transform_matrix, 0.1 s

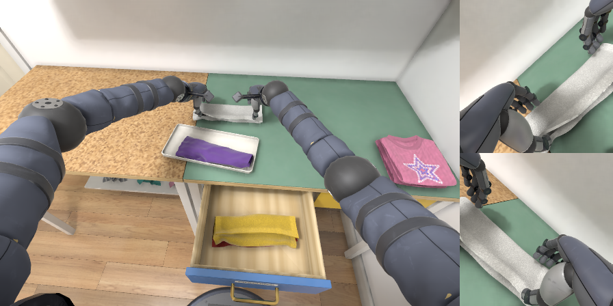R 775 -23 847, 18 8 -98, 96 21 19, 55, tips 15 12 124, 21 82 125, 4 82 125, -12 82 121, -28 84 109. L 771 165 846, 18 -7 -98, -96 20 -19, 55, tips 15 -12 125, 21 -82 125, 4 -82 125, -13 -82 122, -27 -84 109. Base. Head 5 52. Camera 125 7 1401, 61 5 -79, 9 -100 0
right matrix: -0.220 0.959 0.181 0.775 0.975 0.209 0.079 -0.023 0.038 0.194 -0.980 0.847; gripper: 0.055; thumb: 0.015 0.012 0.124; index: 0.021 0.082 0.125; middle: 0.004 0.082 0.125; ring: -0.012 0.082 0.121; little: -0.028 0.084 0.109
left matrix: -0.211 -0.961 0.180 0.771 -0.977 0.201 -0.072 0.165 0.033 -0.191 -0.981 0.846; gripper: 0.055; thumb: 0.015 -0.012 0.125; index: 0.021 -0.082 0.125; middle: 0.004 -0.082 0.125; ring: -0.013 -0.082 0.122; little: -0.027 -0.084 0.109
base: 0.000 0.000 0.000
head: 0.086 0.906

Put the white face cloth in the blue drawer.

right matrix: -0.220 0.957 0.189 0.767 0.975 0.209 0.079 -0.022 0.036 0.202 -0.979 0.844; middle: 0.004 0.082 0.126
left matrix: -0.211 -0.959 0.188 0.766 -0.977 0.201 -0.072 0.165 0.031 -0.199 -0.980 0.844; thumb: 0.015 -0.012 0.124; ring: -0.013 -0.082 0.121
